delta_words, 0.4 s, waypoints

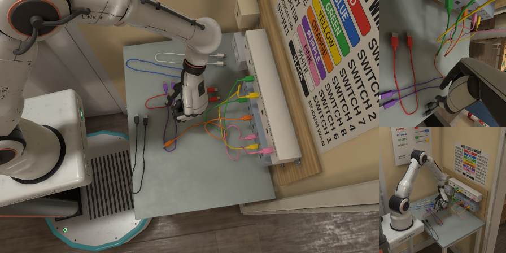R -67 826 351, -67 74 -3, 52 44 -73, 9, tips 21 46 176, 22 89 178, 9 62 105, -14 57 94, -30 55 85. Camera 920, -1 95 32, 100 1 0

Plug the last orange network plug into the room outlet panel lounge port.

R down 35 near 80 tipnear 31 ccw 7 tipleft 4 open 1t500499500i500501500m500500500r500500500l500500500
